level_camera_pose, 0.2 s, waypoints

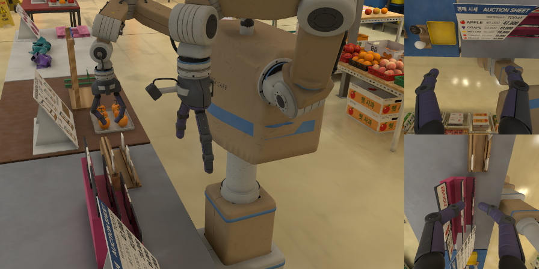R -296 570 1279, 3 100 1, 94 -4 33, 24, tips 0 -21 146, 0 20 146. L -11 377 719, 0 100 0, -39 0 92, 126, tips 0 75 146, 0 -74 147. Base. Camera 888, 1 44 90, 100 -2 0
R426643570503600501594496533024t500500500i500500500 L497594430500600500461500592126t500500500i500500500 B500500500

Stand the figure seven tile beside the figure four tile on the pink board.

done
